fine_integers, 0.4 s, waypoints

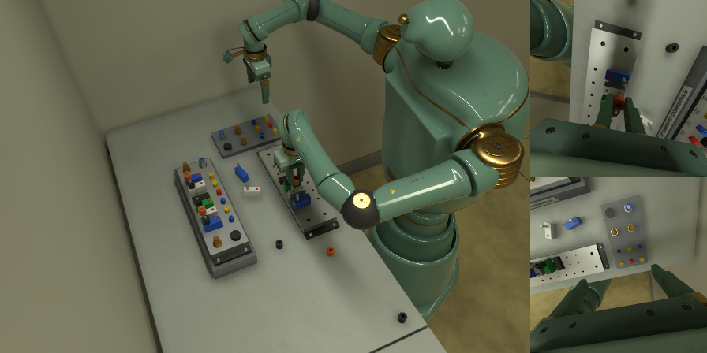R 463 -361 1032, 0 0 -100, 11 -99 0, 110. L 447 -48 929, -1 0 -100, 99 11 -1, 20. Camera 722 759 1920, -15 -64 -75, -96 28 -5
46337,-36146,103212,31357,1785,-11,11000,44665,-4771,92869,-20859,-23393,6,1954

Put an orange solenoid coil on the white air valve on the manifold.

46305,-36121,103225,31363,1784,-7,11000,45115,-5857,91387,-20913,-23456,27,13
